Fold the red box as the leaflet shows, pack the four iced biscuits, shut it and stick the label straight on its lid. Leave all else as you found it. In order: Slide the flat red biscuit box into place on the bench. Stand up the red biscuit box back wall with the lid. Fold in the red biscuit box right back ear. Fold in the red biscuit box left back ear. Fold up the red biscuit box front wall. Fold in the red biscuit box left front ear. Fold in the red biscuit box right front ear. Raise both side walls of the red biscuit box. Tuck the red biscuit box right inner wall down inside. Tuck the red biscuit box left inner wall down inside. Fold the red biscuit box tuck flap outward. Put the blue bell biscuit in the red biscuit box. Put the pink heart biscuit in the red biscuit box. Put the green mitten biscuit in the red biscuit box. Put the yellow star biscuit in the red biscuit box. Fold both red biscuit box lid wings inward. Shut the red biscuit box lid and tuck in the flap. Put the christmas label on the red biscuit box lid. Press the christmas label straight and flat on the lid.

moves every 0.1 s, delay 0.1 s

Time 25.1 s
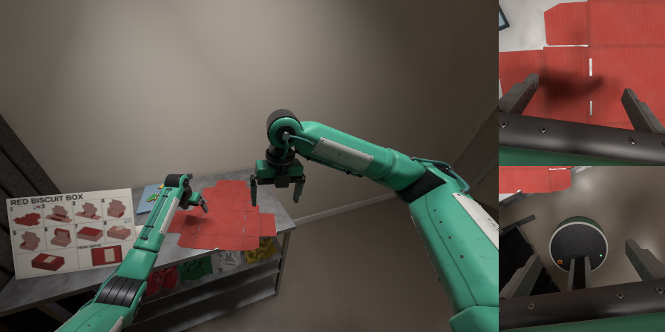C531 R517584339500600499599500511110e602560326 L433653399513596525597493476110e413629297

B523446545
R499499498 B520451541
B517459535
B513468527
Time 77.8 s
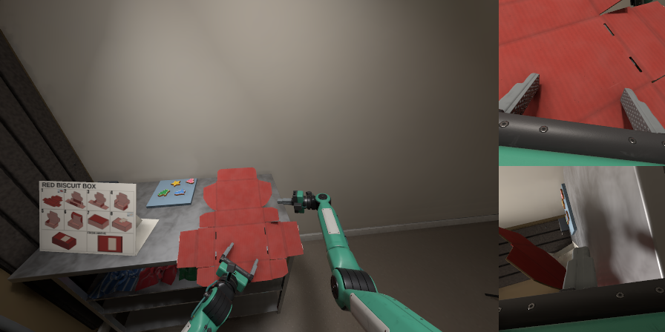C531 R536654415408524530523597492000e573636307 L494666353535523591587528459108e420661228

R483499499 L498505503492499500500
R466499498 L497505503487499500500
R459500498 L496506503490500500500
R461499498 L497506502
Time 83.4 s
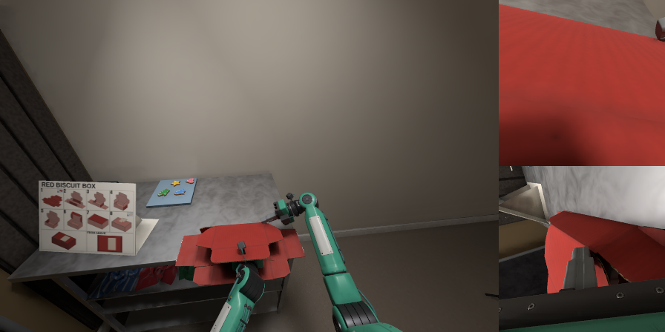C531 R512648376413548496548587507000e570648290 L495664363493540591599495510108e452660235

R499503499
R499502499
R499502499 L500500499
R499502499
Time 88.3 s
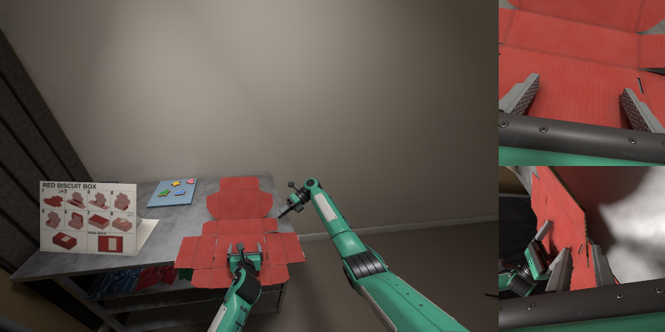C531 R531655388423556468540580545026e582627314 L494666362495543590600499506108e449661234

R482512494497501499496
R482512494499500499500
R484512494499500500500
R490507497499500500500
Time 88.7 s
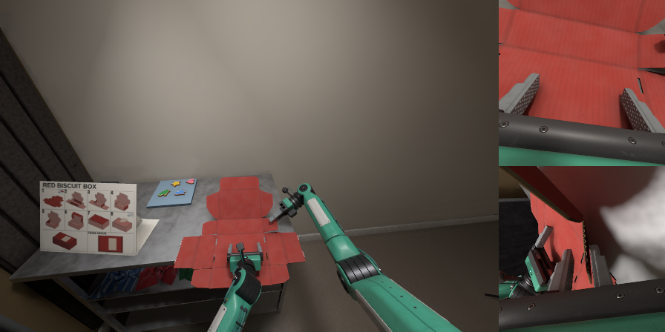C531 R525660386423554467541582539022e577630313 L494666362495543590600499506108e449661234

hold
R499500500
R500500500500500500478
hold
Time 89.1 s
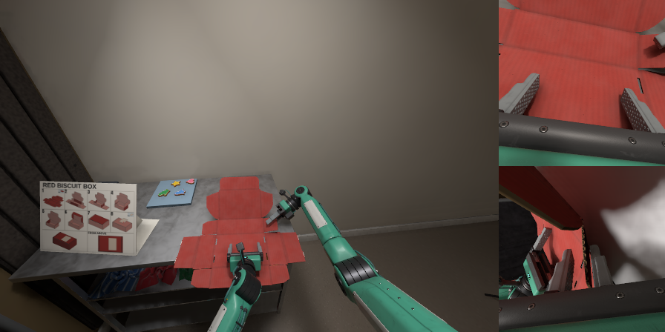C531 R521663384423554466541583539022e576631312 L494666362495543590600499506108e449661234

hold
hold
hold
hold
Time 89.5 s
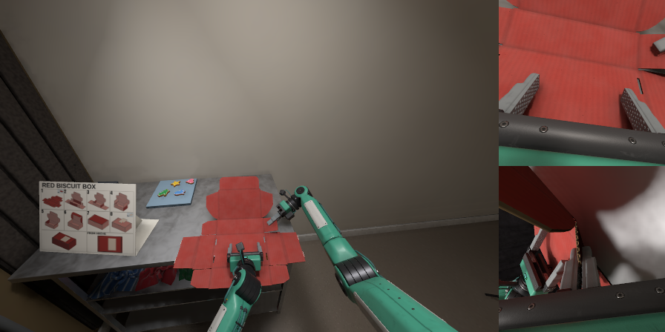C531 R522664384424555466542582539003e576631311 L494666361495543590600499506108e449661234

L497506497
R496496499 L497494497
R495496503500499503500 L497492500
R495497506502498501500 L497493501499499500500
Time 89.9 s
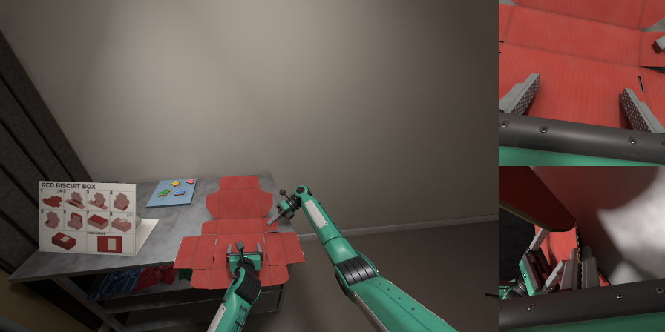C531 R522663384424555466542582539003e576631311 L493666360495545589600499506108e449661234

R495497508502497500500 L496498500500498500500
R495499509502497501500 L496499499
R495499509503498501500 L496500500500499500500
R495499508503498500500 L496501500500498500500e498500504
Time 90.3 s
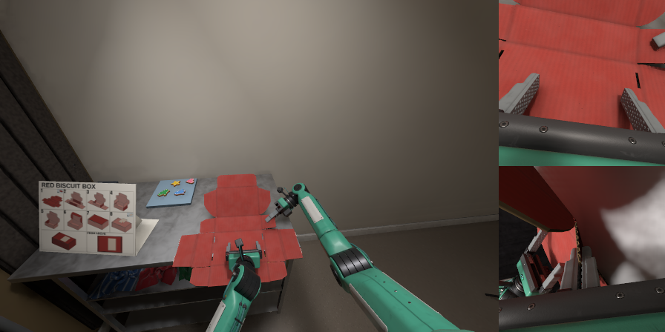C531 R519662388424554464538582543002e573626316 L492664361493547588600500508108e450661234

R497499504 L498507500e497500503
L499513499500500500500e498500500
L499515498
R500498498501500501500 L498519498
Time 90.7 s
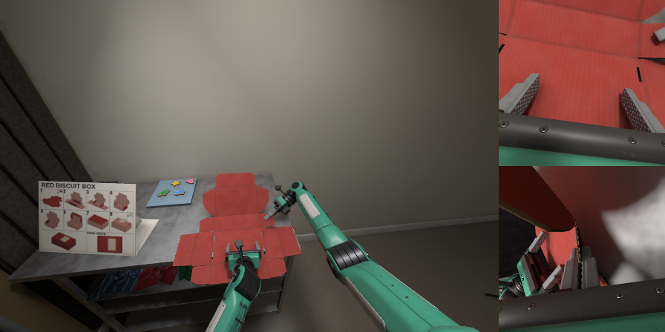C531 R518663390424555464537581546002e571623318 L492666361492546588600499509108e450661234

R500497498506498504500 L498520498
R500495497511496507500
R500493496513495508500
R500493496514495508500
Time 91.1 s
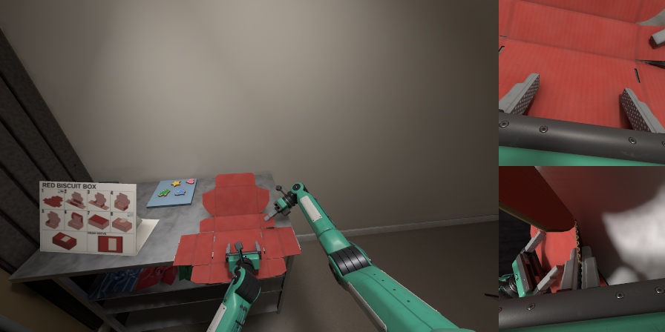C531 R518663390423556469533577555002e573626316 L492666362492543590600499509108e449661234

R500494496514494508500 L497520498
R500493496514492508500
R500493497513492508500
R500494496513492508500
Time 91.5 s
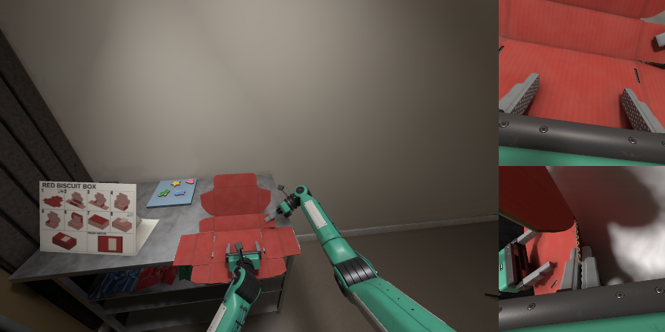C531 R519662389419554476521565573003e576631311 L492666362492543590600499509108e449661234

R500494496514491507500
R500494496514490507500
R500495496513490507500
R499495496513490506500
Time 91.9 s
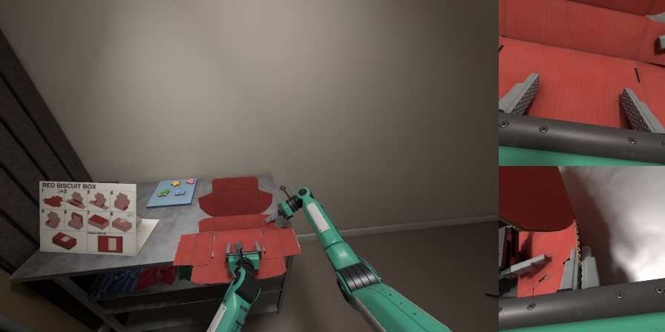C531 R519661388416550479507548587002e577634308 L492666362492542590600499509108e449661234

R499495496513489505500
R499495496513489505500
R499495496512488505500
R499495496512487504500
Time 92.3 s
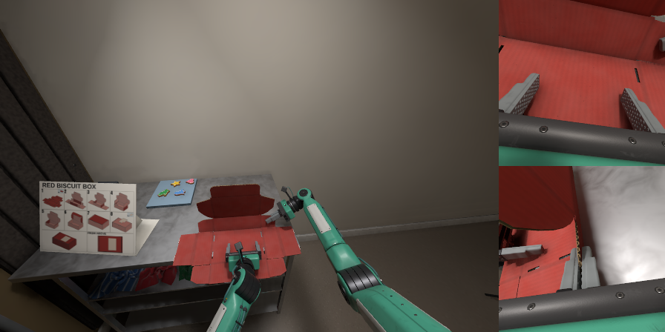C531 R519661387415549478491528595002e578634308 L492666362492542590600499509108e449661234

R499495496512486503500
R499496496512486503500
R498496496511486502500
R498496496511486501500
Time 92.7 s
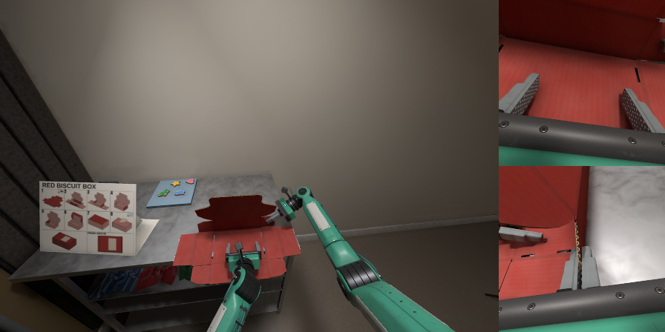C531 R519660386417549472473508596003e577632310 L492666362492542590600499509108e449661234

R498496496511486501500
R498496495510487500500
R498496496506491500500
hold
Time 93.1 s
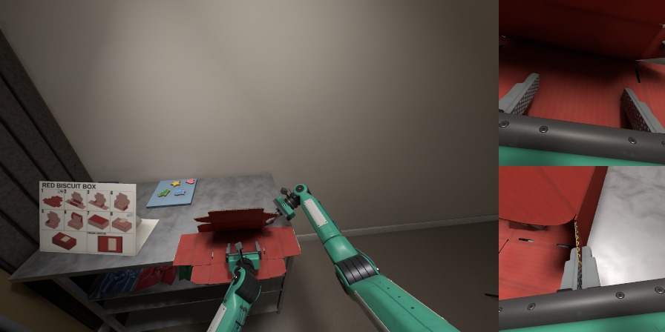C531 R519660385422553467456491589002e577629312 L492666362492542590600499509108e449661234

hold
R498498496505496500500
R498499494512494500500
R499499493515493499500
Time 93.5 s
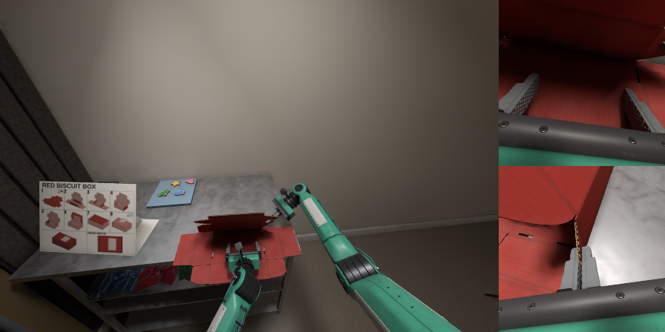C531 R519660385424556467452485586002e577630312 L492666362492542590600499509108e449661234

R499499493515493499500
R498499493516495499500
R498498493516497500500
R498498494516498500500
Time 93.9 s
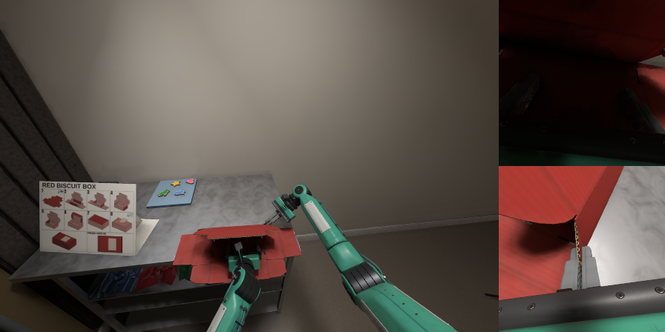C531 R519661382427564475445466576002e581634307 L492666362492543590600499509108e449661234

R498498494517498500500
R498498494517498501500
R498498494517499501500
R498499494517500501500
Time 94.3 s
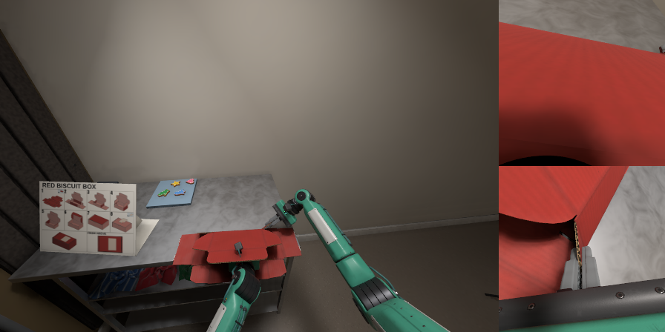C531 R519661380427568490443447563002e586639299 L492666362492543590600499509108e449661234

R499499494517500501500
R499500494518500502500
R498501494518500502500
R498502494519500501500
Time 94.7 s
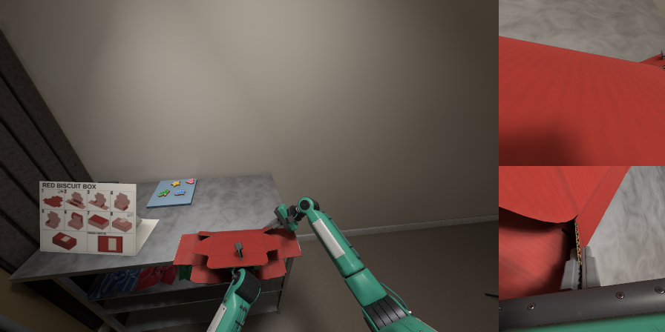C531 R519662378426567507443432547003e591643290 L492666362492542590600499509108e449661234

R498503494520500501500
R498503494520500501500
R497503494518500501500
R497503495512499501500
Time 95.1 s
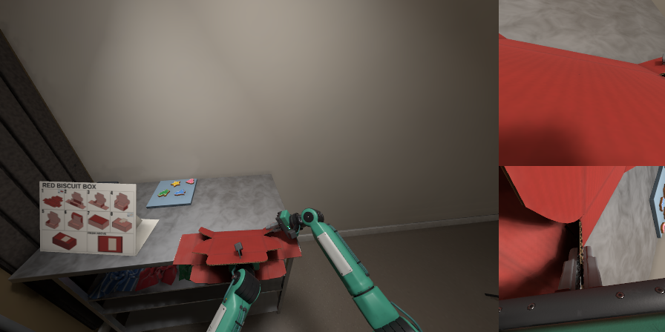C531 R520663377425561525445421528006e594648280 L492666362493542590600499509108e448661234

R496502496504499501500
R496501499495500501500
R495499500488501501500
R495498501485501501500
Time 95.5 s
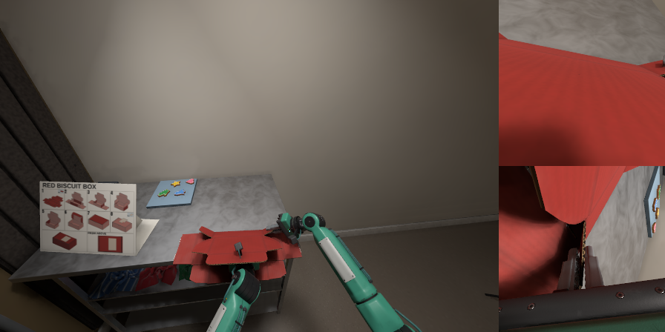C531 R520663376424559528446419523008e594648278 L492666362492542590600499509108e448661234

R496497503483500502500
R496497504482499502500
R497496505482500503500
R497496506483501503500
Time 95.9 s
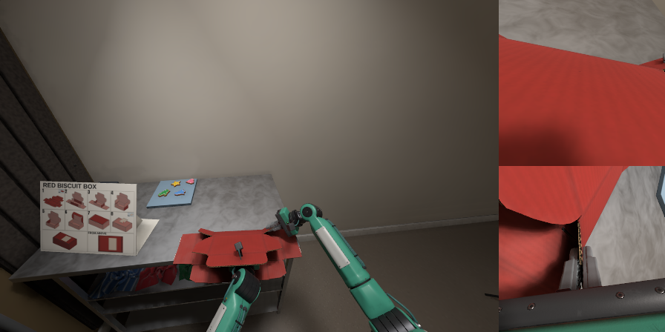C531 R520662378425565515447428544004e592645287 L492666363492542590600499509108e449661235

R497496506484501503500
R498497506484502504500
R498497506484504504500
R498498506484505504500
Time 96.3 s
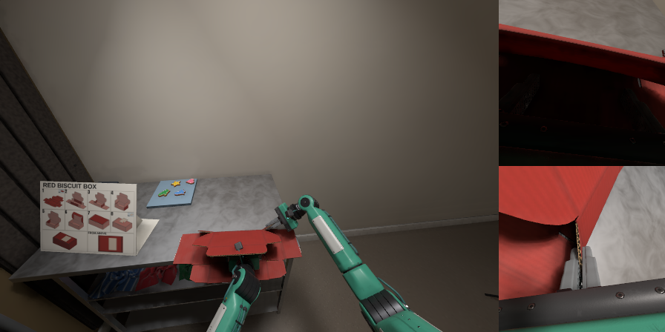C531 R520661379424565497450444566003e589641295 L492666363492543590600499509108e449661235

R498498506484505504500
R498498506484505504500
R498498506484505504500
R498498505484507503500
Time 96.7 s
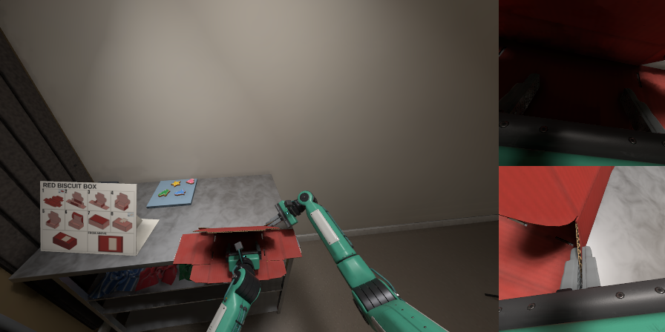C531 R520661381422561488456460580003e586638301 L492666363492543590600499509108e449661235

R498499504485509503500
R498499504486510503500
R498499504485510503500
R498499504485510502500
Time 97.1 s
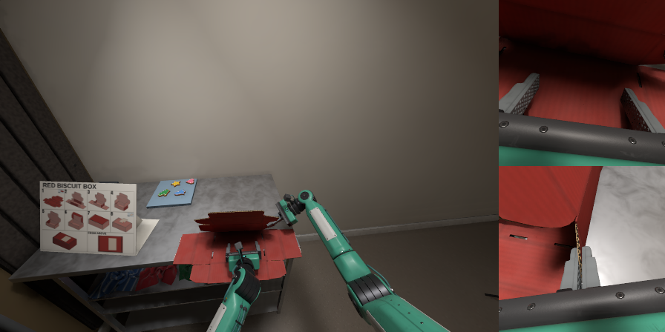C531 R520661383419555482468482593002e583637303 L492666363492543590600499509108e449661235

R498499504484509501500
R498499504484509501500
R497499504485508501518
R497499502491505501500
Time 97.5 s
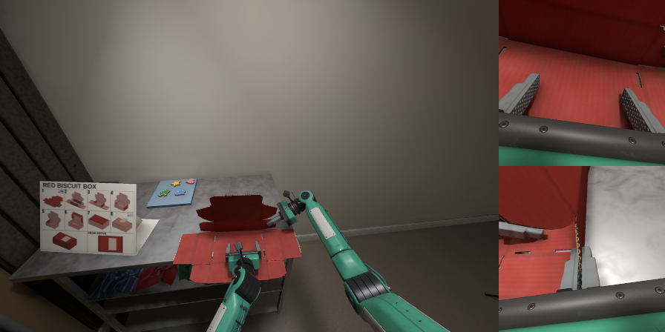C531 R520661384416552481479503598002e582637304 L492666363492543590600499509108e449661235

hold
hold
R502499501500501500503
R514492505498501500500
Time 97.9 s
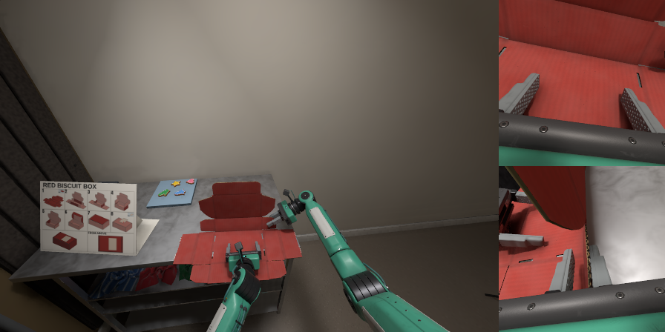C531 R520661384415549481485513598020e581637304 L492666363492543590600499509108e449661235

R527485508496501500503
R534481509495501499500
R531482509496501499500
R518490506
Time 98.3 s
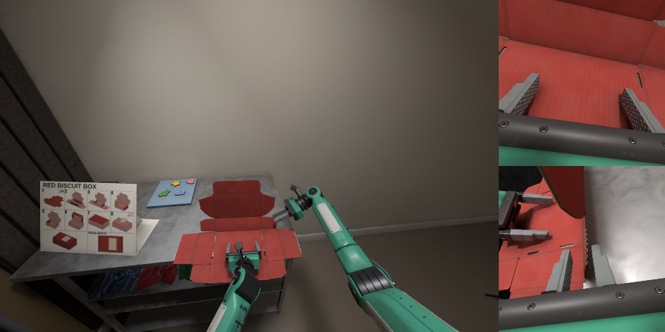C531 R530655387415549480487518597026e585633307 L492666363492543590600499509108e449661235

R504497502499500500500
hold
hold
hold
